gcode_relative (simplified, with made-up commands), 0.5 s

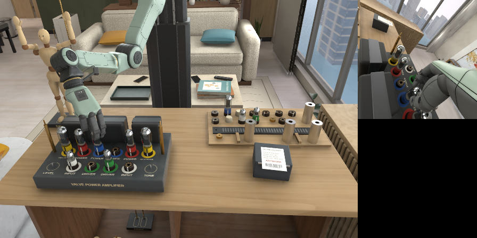R 732 -179 155, 3 -2 -100, 78 63 1, 26, tips 19 33 149, 31 78 149, 8 78 150, -13 52 67. Base. Camera 1511 185 703, -84 -7 -53, -6 100 -4

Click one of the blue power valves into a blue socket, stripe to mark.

G91 G1 X-0.5 Y-0.4 Z23.1 A0.0 B0.0 C0.0 S30.8
M100 (thumb) 0.1 -5.3 0.1
M100 (index) 0.1 3.1 -0.2
M100 (middle) -0.1 3.7 0.1
M100 (ring) 0.0 -1.6 3.6
